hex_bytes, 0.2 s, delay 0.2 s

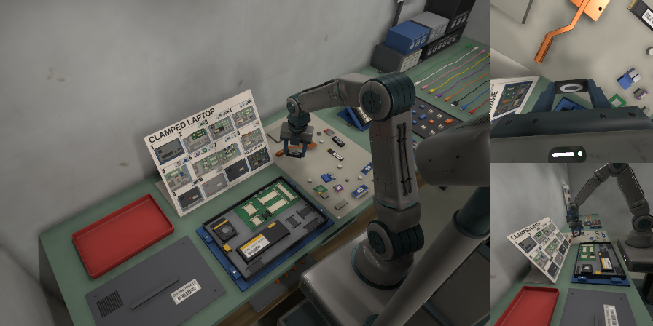R 167 908 902, 1 100 1, 97 -1 -26, 55. Base. Camera 986, -1 73 68, 100 2 0

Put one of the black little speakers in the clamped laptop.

5A97827F08097E46BF977800800800
